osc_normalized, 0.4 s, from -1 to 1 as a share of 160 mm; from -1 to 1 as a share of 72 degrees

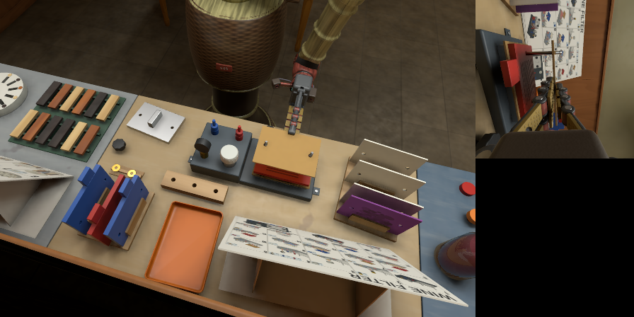R 482 277 120, 100 -3 -3, 3 1 100, 3. Base. Camera 983 227 785, -49 -10 -87, -23 97 2

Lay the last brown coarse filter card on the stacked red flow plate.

[0.002, 0.002, -0.174, 0.008, 0.086, 0.000, 1.00, 0.000, 0.000, 0.000]
